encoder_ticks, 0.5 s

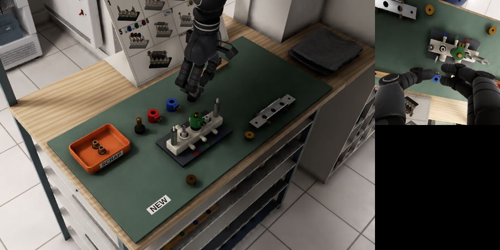R joints 114 26 -109 103 -77 17 69, 763 -70 138, 2 2 -100, -10 99 2, 12, tips 0 -18 158, 15 17 160, -15 16 160. Torso joints 605. Base. Camera 297 534 785, 44 -54 -72, -75 -66 4
3340,2347,813,3217,1178,2246,2838,12,0,-18,158,15,17,160,-15,16,160,605,0,0,2048

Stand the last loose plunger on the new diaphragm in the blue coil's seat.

3341,2339,755,3210,1234,2220,3337,12,0,-18,158,15,16,160,-15,15,160,605,0,0,2048
